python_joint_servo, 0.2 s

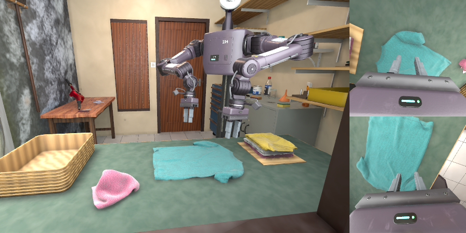R joints 61 19 -80 89 -75 -36 -11, 476 15 172, 23 12 -97, -30 -94 -19, 35. L joints 77 51 -96 84 -67 -9 13, 535 292 172, 11 -3 -99, 94 -32 12, 37. Torso joints 886. Base. Camera 1240 573 453, -73 -63 -27, -65 76 0
right.servo_j([1.066, 0.324, -1.394, 1.553, -1.313, -0.633, -0.193])
right.gripper.move(0.035)
left.servo_j([1.352, 0.883, -1.681, 1.466, -1.167, -0.151, 0.230])
left.gripper.move(0.037)
torso.move(0.886)
base.move(0.000, 0.000, 0.000)

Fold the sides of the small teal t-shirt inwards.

right.servo_j([1.066, 0.327, -1.393, 1.551, -1.310, -0.630, -0.198])
left.servo_j([1.353, 0.877, -1.682, 1.462, -1.168, -0.151, 0.231])
base.move(0.014, -0.027, 0.065)
